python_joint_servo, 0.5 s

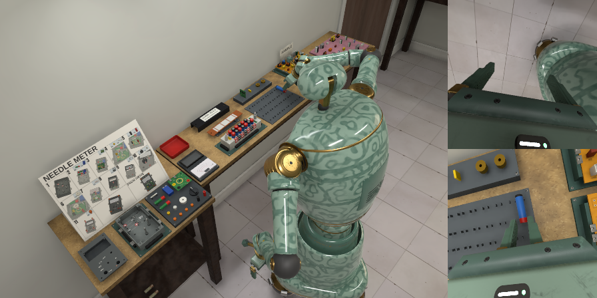R joints 110 75 -104 113 -133 68 -153, 566 -384 847, 49 0 -87, 0 -100 0, 22. L joints -39 41 -13 112 30 -59 48, 109 341 497, 0 0 -100, 1 -100 0, 110. Torso joints 200. Base. Camera -347 895 1983, 53 -46 -71, -71 -70 -7
right.servo_j([1.912, 1.305, -1.823, 1.970, -2.319, 1.193, -2.663])
right.gripper.move(0.022)
left.servo_j([-0.685, 0.712, -0.226, 1.956, 0.527, -1.021, 0.836])
left.gripper.move(0.110)
torso.move(0.200)
base.move(0.000, 0.000, 0.000)

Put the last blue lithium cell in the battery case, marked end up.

right.servo_j([1.872, 1.297, -1.830, 1.957, -2.339, 1.149, -2.632])
